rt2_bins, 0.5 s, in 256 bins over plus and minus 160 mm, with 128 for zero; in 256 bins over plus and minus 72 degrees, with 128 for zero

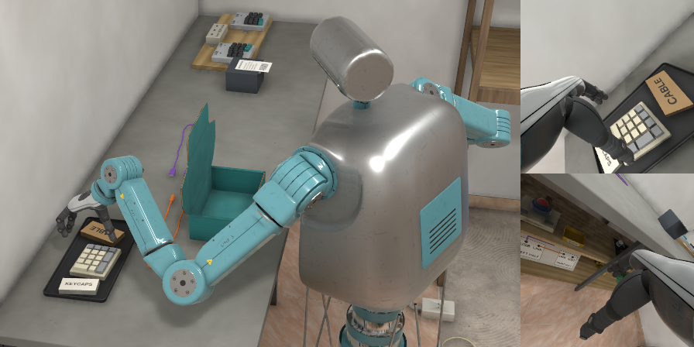R 332 -357 744, 0 0 -100, 100 0 0, 96, tips 15 -12 123, 21 106 124, 4 106 125. L 527 448 919, 0 0 -100, -89 -45 0, 96, tips 15 10 124, 21 -103 125, 4 -104 125. Base. Camera -700 1307 2026, 53 -65 -54, -77 -64 1

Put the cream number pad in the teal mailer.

0 128 128 128 128 128 128 0 128 128 128 128 128 128 128 128 128 126 126 96 128 128 128 0 128 128 128 128 129 128 128 129 128 128 128 128
